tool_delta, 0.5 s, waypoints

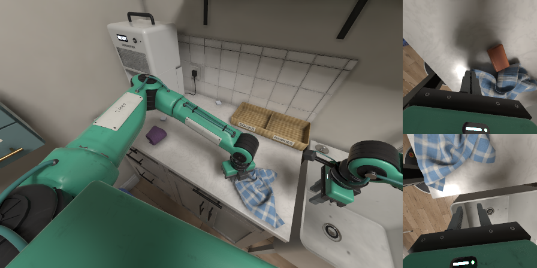R 375 469 169, 0 100 1, 52 -1 85, 35. L 132 540 260, 1 100 1, 96 -1 27, 2. Base. Head 22 46. Camera 577, 0 72 69, 100 0 0

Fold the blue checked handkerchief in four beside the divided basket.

R500500500 L581440477501500461498 B500500500 E499500
